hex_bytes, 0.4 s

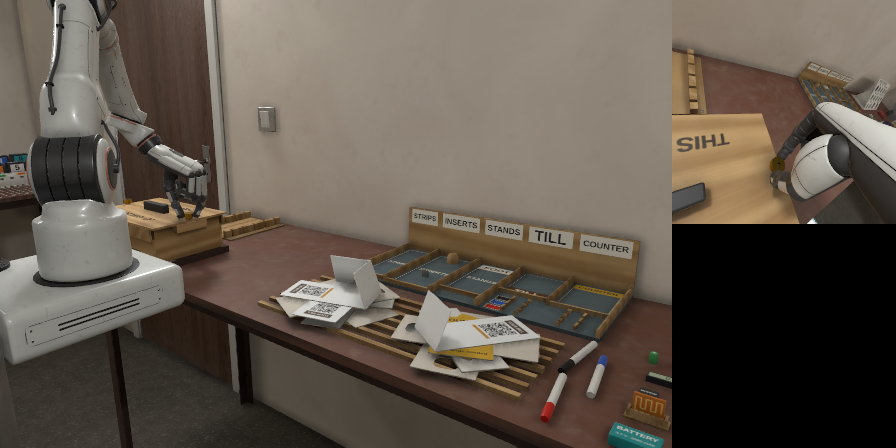R -416 320 1415, 0 100 0, 100 0 8, 9, tips 20 44 177, 23 86 178, 9 64 99, -14 59 88, -31 58 79. Base. Camera 470, 0 25 97, 100 2 0

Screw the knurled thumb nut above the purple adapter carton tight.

800800800800800800E0C7A374081F81E8B5825800800800800800800800800800800800800
